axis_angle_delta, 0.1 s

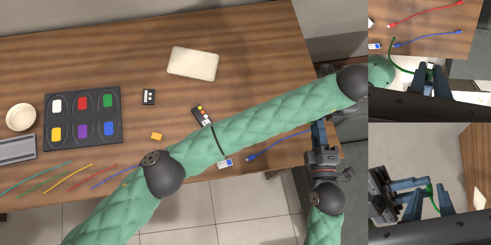R 1023 14 268, 77 64 0, 0 0 -100, 26. L 1045 31 276, -1 0 -100, 64 -77 -1, 15. Camera 558 119 1107, 25 22 -94, 65 -76 -1

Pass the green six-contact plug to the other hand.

right position: 0.2 0.2 0.0; rotation: -0.73 0.64 0.25 0.1
left position: 0.0 0.0 0.0; gripper: 0.0
